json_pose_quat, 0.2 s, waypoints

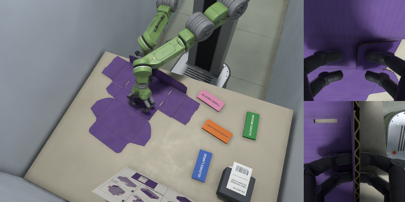R 477 -115 0, 5 0 -100, -100 6 -5, 0, tips 18 -8 128, 18 6 129, -18 6 129, -18 -9 130. L 678 -40 18, 29 4 -96, 3 100 5, 35, tips 19 25 130, 18 -26 131, -18 -26 130, -18 26 131. Base. Camera 1049 355 1080, -35 -30 -88, -54 84 -7
{"right": {"position": [0.477, -0.115, 0.000], "rotation": [0.019, -0.686, 0.728, -0.014], "gripper": 0.000, "thumb": [0.018, -0.008, 0.128], "index": [0.018, 0.006, 0.129], "middle": [-0.018, 0.006, 0.129], "ring": [-0.018, -0.009, 0.130]}, "left": {"position": [0.678, -0.040, 0.018], "rotation": [0.147, 0.020, 0.989, 0.021], "gripper": 0.035, "thumb": [0.019, 0.025, 0.130], "index": [0.018, -0.026, 0.131], "middle": [-0.018, -0.026, 0.130], "ring": [-0.018, 0.026, 0.131]}, "base": [0.000, 0.000, 0.000]}

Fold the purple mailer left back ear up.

{"right": {"position": [0.475, -0.115, -0.007], "rotation": [0.015, -0.689, 0.725, -0.011], "thumb": [0.019, 0.003, 0.120], "index": [0.018, -0.015, 0.113], "middle": [-0.018, -0.014, 0.114], "ring": [-0.018, 0.014, 0.113]}, "left": {"position": [0.679, -0.041, 0.018], "gripper": 0.036, "thumb": [0.019, 0.026, 0.131], "ring": [-0.018, 0.026, 0.130]}}
